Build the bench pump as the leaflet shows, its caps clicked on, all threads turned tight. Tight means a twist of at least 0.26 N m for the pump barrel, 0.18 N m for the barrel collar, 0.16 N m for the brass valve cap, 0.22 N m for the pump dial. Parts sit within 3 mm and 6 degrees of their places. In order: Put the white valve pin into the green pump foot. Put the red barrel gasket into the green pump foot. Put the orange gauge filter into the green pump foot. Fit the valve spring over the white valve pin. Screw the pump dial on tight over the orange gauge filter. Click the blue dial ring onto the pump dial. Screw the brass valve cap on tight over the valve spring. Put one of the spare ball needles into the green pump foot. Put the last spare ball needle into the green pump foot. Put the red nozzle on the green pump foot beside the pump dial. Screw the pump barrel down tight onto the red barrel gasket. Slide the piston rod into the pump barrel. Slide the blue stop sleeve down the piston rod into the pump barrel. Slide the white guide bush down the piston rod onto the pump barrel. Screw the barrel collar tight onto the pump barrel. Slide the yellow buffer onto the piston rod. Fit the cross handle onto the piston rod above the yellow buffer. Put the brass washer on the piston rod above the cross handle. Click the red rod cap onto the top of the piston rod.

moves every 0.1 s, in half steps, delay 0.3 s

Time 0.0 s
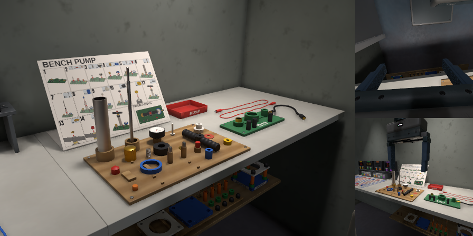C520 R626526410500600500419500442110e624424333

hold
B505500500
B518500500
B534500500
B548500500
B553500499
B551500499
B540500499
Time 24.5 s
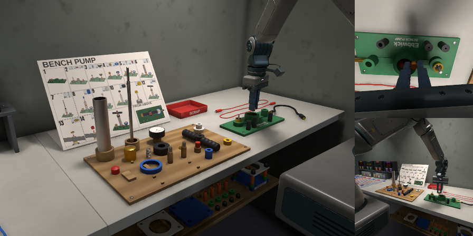C520 R572581497499600500433500426012e584464431

R535520538
R515516517502498499500
hold
R500500500
hold
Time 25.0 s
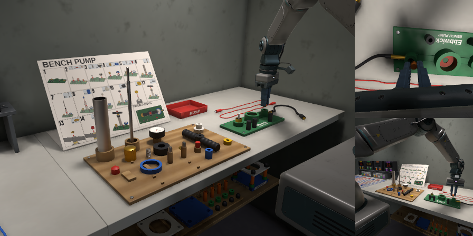C520 R587584514499600500434499425012e592476440

hold
R500506500
R497514499
R498518501
R500514500
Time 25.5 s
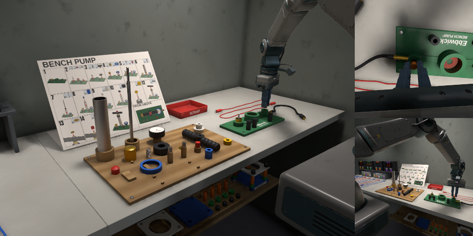C520 R588585515499600500435500424012e592477441

hold
hold
hold
R500500500500500500513
hold
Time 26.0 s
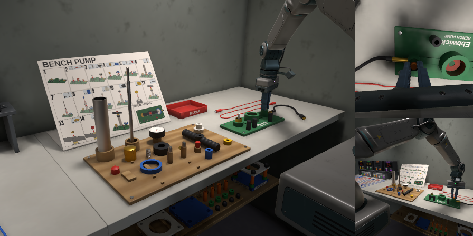C520 R588588515499600501434500424012e592479442

hold
hold
R498498496
R491484487500496500500
R480470470498490501500
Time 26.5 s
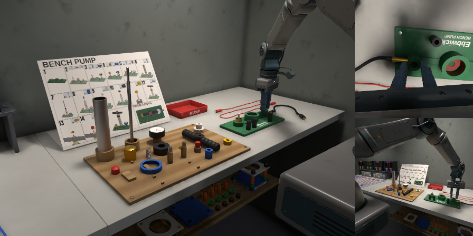C520 R588588515499600501434500424025e592479442

R462472443498482501500
R449486418500476500500
R440494405500472500500
R439494403500470500500
R436496407500470500500
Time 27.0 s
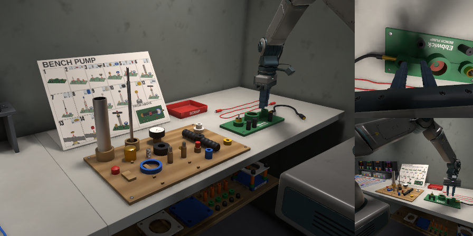C520 R583583506499600500441499419025e590472438

R435496410500470500500
R428496413498470501500
R423494421498470501500
R414496430500470500500
R406496436500470500500
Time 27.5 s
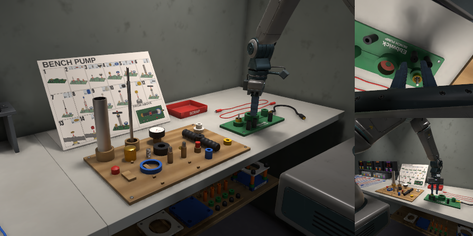C520 R567582482499600501465500407025e584458426

R404496441500470500500
R404496446500470500500
R402496445500470500500
R402496445500470500500
R402496445500470500500
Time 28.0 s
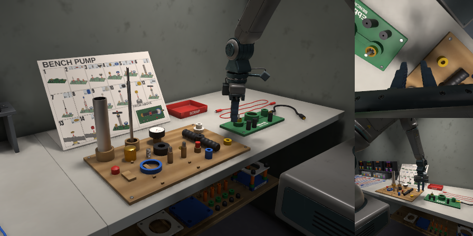C520 R544581465499600500491500400025e574453418

R404498444497472499500
R403496447499472498500e448510473
R403496447500470500500e450510472
R402496445501470502500
R404498444500470500500
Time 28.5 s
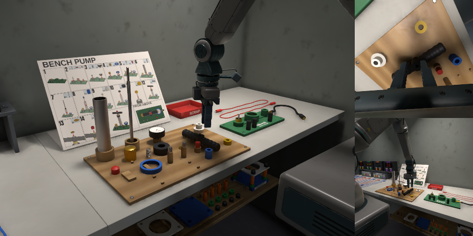C520 R519580450500600500517500401025e562453412

R403496447500470500500
R402498445500470500500
R403500447500472500500
R411506449500474500500
R436522463501480502500
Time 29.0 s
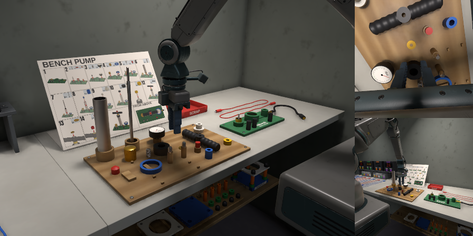C520 R494579435500600500542500409025e550457405

R466536482
R488530495500496500500
hold
hold
hold
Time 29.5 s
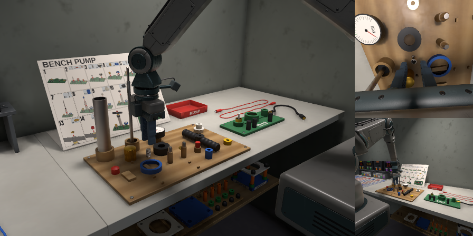C520 R478584426500600500557500418025e539465401

hold
hold
R500518500
R500534500
R500532500
R500516500
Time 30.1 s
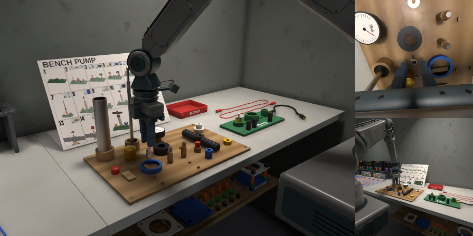C520 R478585426500600500557500418025e538466402

R501504502
R501502502
R500502500500500500484
hold
hold
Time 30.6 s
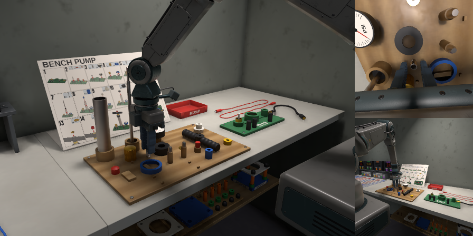C520 R478590426500600500557500418025e537469403

hold
hold
R500498500500500500496
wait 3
R501478502
R505456502
R522448504
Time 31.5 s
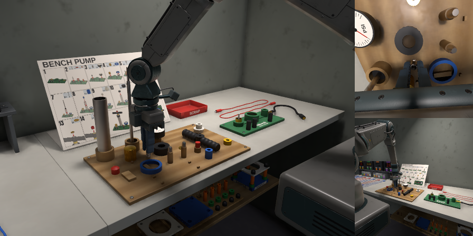C520 R478590426500600500557500418013e536469403

R544460507500502500500
R570476522498506501500
R588488540498510501500
R594496555500516500500
R588496565500520500500
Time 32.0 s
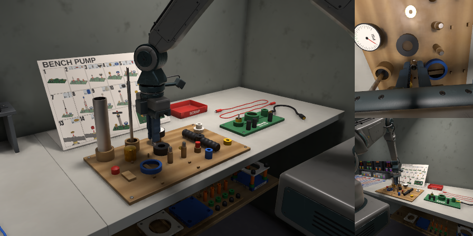C520 R482582426500600500557500418013e542462402

R584494571500522500500
R583492574499522498500
R582494572499520498500
R581494570500520500500
R582494572500522500500e540496524
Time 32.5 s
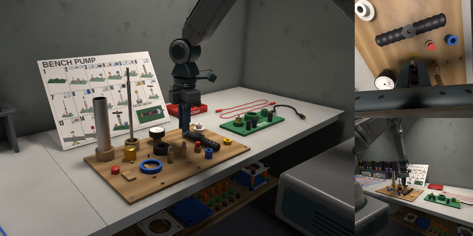C520 R506579443499600500543500410013e555456408

R583494574500522500500
R582494572500522500500
R583494574502522499500
R582492572502522499500
R581494570500522500500
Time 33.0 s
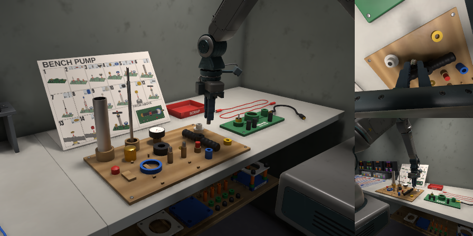C520 R527578462499600499526500403013e566455415

R582494572500522500500
R580494571500522500500
R566496558500518500500
R548496540500512500500
R524498521
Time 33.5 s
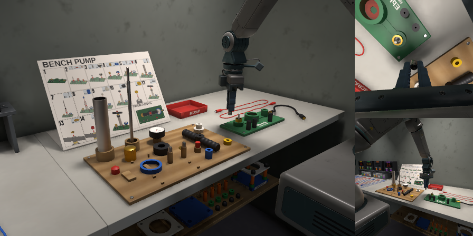C520 R548576481499600500506500400013e577456423

R508500507502502499500
hold
hold
R498510501
R498524501
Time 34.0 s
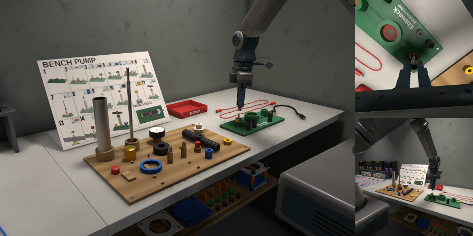C520 R556576488500600500498500400013e582459427

R498532501
R500530500
R500522500
R500516500
hold
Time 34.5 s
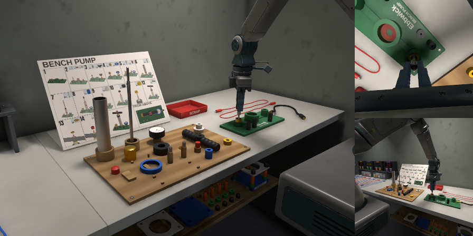C520 R556581488500600500498500400013e581461428

hold
R500500500
hold
R500502500
R500510500
R500518500
R500520500
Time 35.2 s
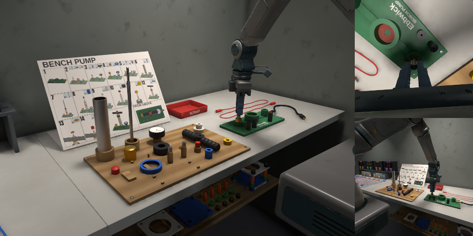C520 R556584488500600500498500400013e580463430

R500514500
hold
hold
hold
R500500500500500500512
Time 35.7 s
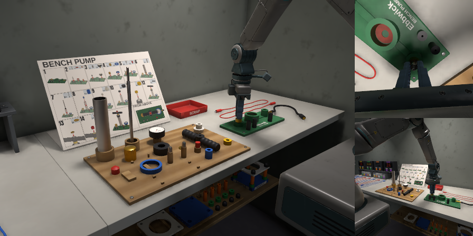C520 R556587488500600500498500400013e580465431

hold
hold
hold
R500496500
R500474500498500501500
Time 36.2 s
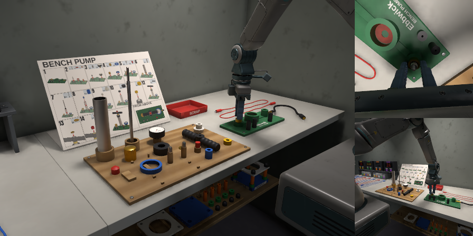C520 R556587488500600500498500400025e580465431

R494454497
R467456483500494500500
R433474467500488500500
R408492457500486500500
R404500453500486500540
R402504454500484500500
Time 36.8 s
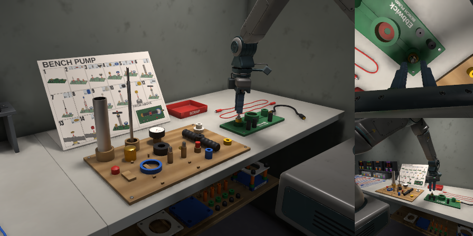C520 R555581488499600500498500400025e580461428

R402506454500484500500
R402506454500484500500
R402504454500484500500
R402504454500484500500e444514475
R402506454500484500500
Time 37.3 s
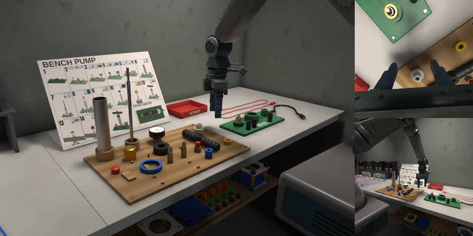C520 R530580475499600500513500401065e568461423

R402506454500484500500
R402504454500484500500
R404504453500484500500
R405504457501484502500
R423504464501488502500
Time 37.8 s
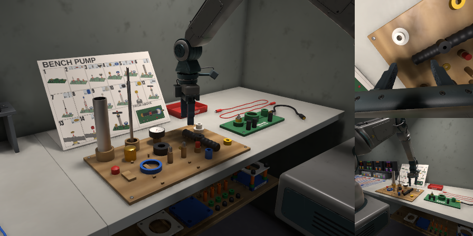C520 R505581463500600500527500404065e554465417

R443502473500492500500
R469500484
hold
hold
hold
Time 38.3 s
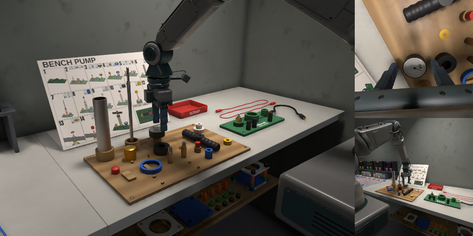C520 R484582452500600500538500408065e543471413

hold
R500520500498498501500
R500538500
R501538502
R500520500
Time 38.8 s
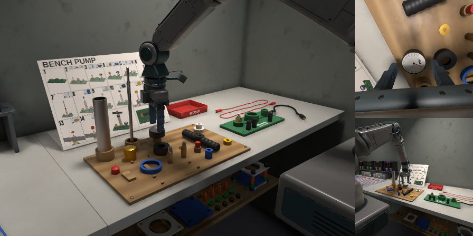C520 R482582452500600500539500408065e542472412

R502506499
hold
hold
R500500500500500500475
hold
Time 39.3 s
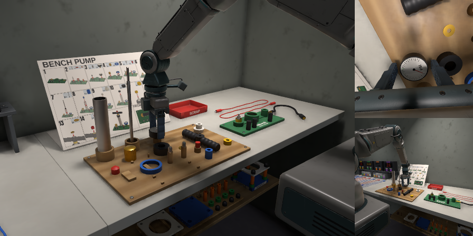C520 R482589452499600499539499408065e541476414

hold
hold
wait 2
R500478500
R504456503
R520446512500496500500
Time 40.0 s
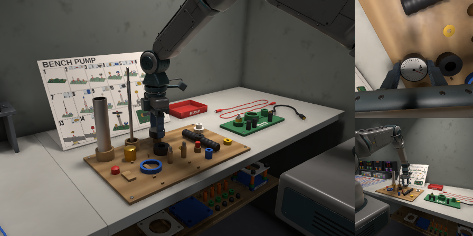C520 R482589452500600499539499408050e541476414

R541456524500490500500
R567474538500482500500
R586488548500478500500
R596496554500474500500
R598498555500474500500
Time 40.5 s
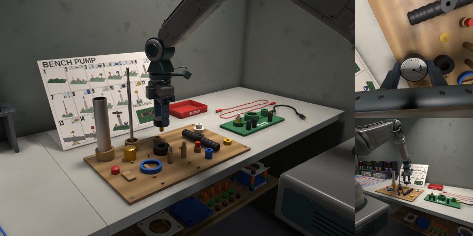C520 R488579455500600499544499410050e546470414

R598498555500474500500
R596496554500474500500
R596496556500474500500
R596496554500476500500
R597498553499476498500
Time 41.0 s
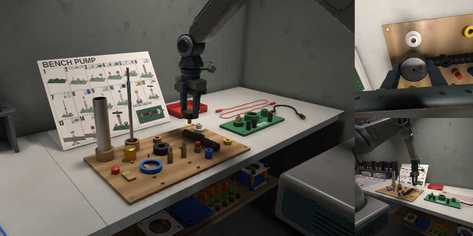C520 R509578468499600499561500421050e561464422

R596496554499474498500
R596496556500474500500
R596496556500474500500
R596498554500474500500
R596498554500474500500
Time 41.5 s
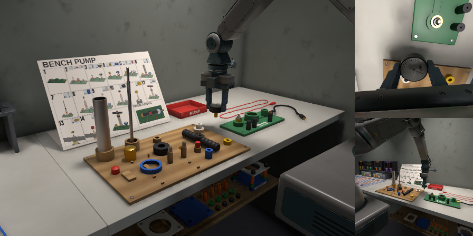C520 R536577484500600499579499438050e577464429

R596498554500476500500e557512518
R597496553500476500500e554514517
R596496554502474499500
R596498556502474499500
R596498554500474500500
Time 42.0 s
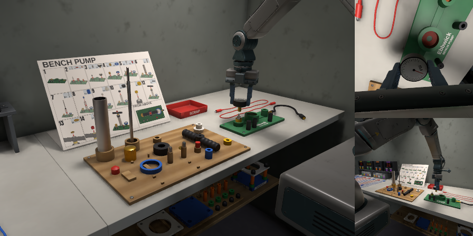C520 R561577498500600499591500458050e594466435

R590498552500476500500
R570508540500482500500
R542518525500488500500
R517516511
R506506503
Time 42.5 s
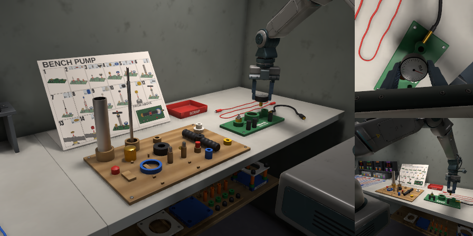C520 R585576512500600499598500479050e608473439

hold
hold
R499506498
R499512498500502500500
R499512498500516500500
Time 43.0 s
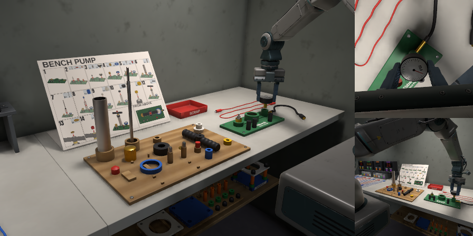C520 R589579515500600499598500482050e611477441

R498508501500532500500
R498504501500540500500
R500502500500540500500
R500500500500540500500
R502500499500538500500
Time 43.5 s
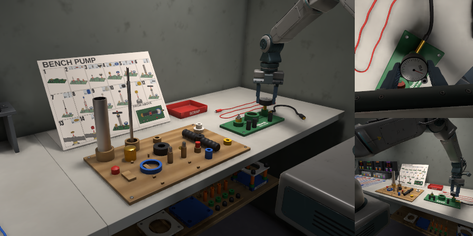C520 R588581515500600499595500468050e610478442

R500500500500526500500
hold
hold
hold
R500506500
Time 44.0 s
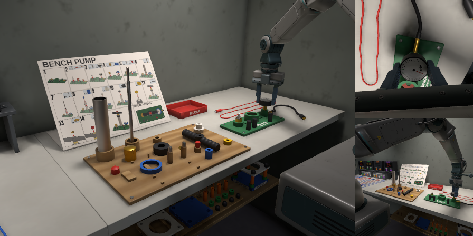C520 R588582515499600499582500442050e607477442

R500510500500508500500
R499510498500546500500
R500504500502588499500
R500504500502614499500
R500504500502620499500
R500504500501620497500
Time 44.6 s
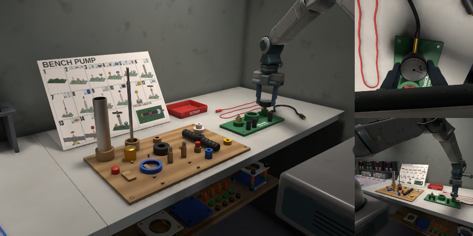C520 R588583514499600499574500433050e606478442

R500504500501620497500
R499504498501620497500
R499504498501620497500
R499504498501620497500
R499504498501620497500
